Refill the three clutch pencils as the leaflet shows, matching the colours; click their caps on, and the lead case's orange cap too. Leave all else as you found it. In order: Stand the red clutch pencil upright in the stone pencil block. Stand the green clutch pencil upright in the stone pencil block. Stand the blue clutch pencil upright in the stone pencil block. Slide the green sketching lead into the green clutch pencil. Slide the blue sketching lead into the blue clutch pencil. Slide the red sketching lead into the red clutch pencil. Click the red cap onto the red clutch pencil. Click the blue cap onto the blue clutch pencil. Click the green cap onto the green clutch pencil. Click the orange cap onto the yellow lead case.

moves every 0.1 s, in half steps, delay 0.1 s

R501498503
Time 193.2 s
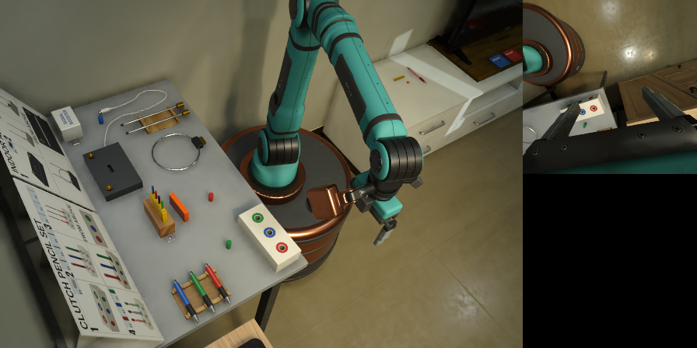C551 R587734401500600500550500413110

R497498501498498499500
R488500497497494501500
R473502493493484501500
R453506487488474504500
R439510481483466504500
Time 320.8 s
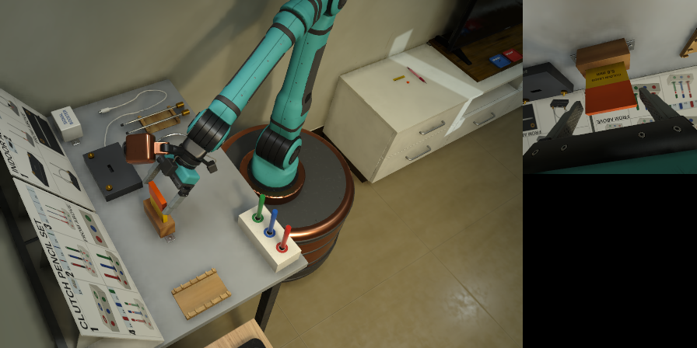C551 R462763428447577465556501417100

R502482501
R504464502
R513432510
R526410520
R541396530
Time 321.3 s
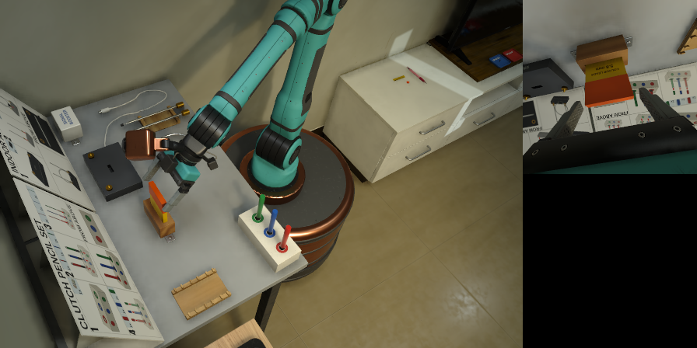C551 R462758428447577465556501417100

R552398537
R548422535
R537446526
R520472515
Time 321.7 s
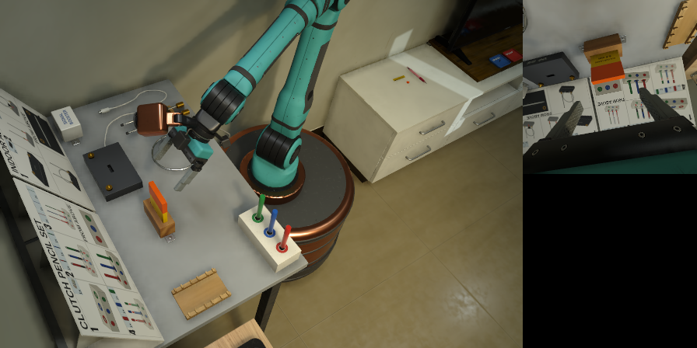C551 R470741433447577464556501417100

hold
hold
hold
hold
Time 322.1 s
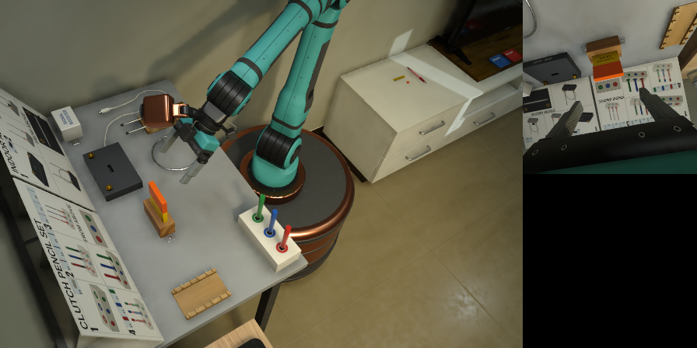C551 R472738435447577465556501417100

hold
hold
hold
hold
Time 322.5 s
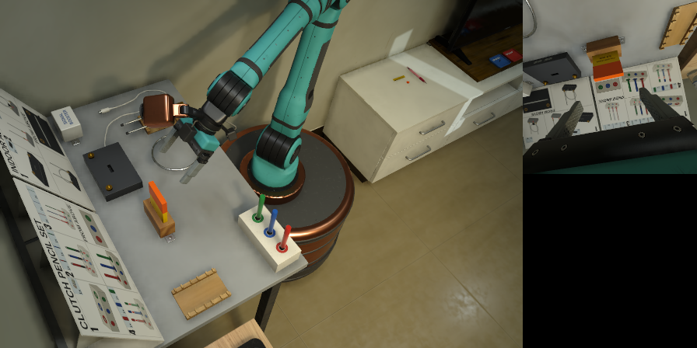C551 R472738435447577465556501417100

hold
hold
hold
hold
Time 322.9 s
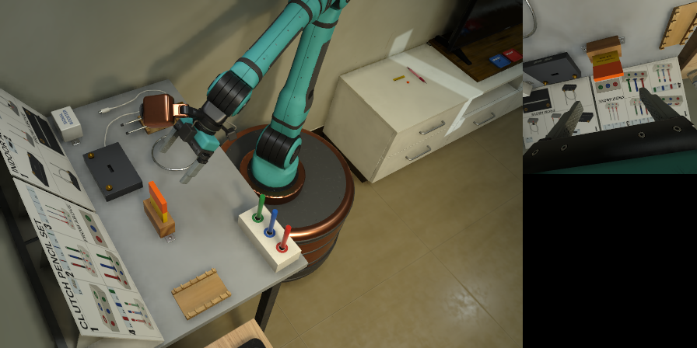C551 R472738435447577465556501417100

done
